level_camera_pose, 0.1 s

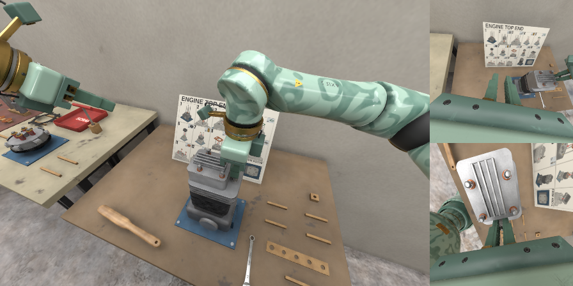R 50 303 244, 0 100 2, 35 -2 94, 8. L -235 163 312, 40 70 58, 82 0 -57, 15. Base. Head 0 41. Camera 568, 0 66 75, 100 0 0
R512576311500600502535498594008 L441541328540570558582500443015 B500500500 E500500

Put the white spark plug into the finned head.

R512576310500600502535498594000
